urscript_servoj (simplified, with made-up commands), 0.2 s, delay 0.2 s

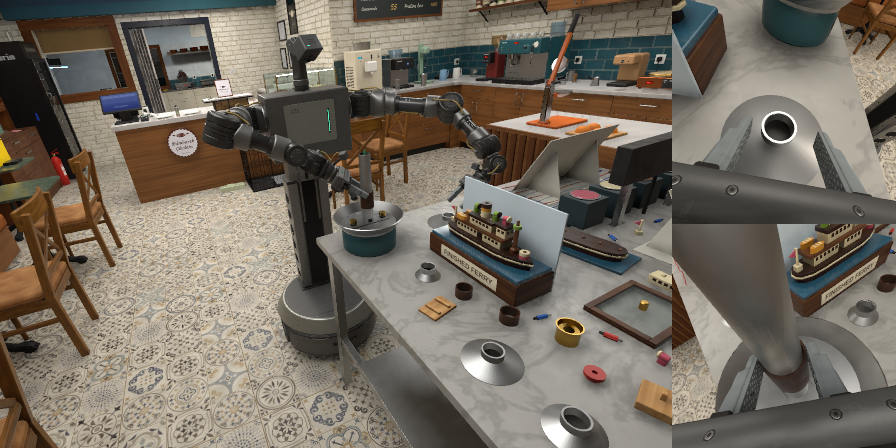R joints 99 21 -118 115 -11 -23 -76, 518 56 212, 34 75 -57, 91 -42 0, 47. L joints 85 57 -129 60 -25 70 -150, 516 451 81, 0 -82 -58, -100 0 1, 68. Torso joints 754. Base. Camera 1598 -412 680, -85 28 -44, 35 93 -9
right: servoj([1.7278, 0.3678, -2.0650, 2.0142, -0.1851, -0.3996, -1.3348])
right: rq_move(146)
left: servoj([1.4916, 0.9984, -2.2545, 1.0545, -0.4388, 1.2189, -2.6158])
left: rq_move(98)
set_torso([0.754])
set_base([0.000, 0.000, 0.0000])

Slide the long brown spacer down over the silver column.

right: servoj([1.6207, 0.3548, -2.1129, 1.9599, -0.0908, -0.4219, -1.4515])
right: rq_move(158)
left: servoj([1.4943, 0.9995, -2.2556, 1.0566, -0.4401, 1.2189, -2.6159])
set_base([0.000, 0.000, -0.0001])
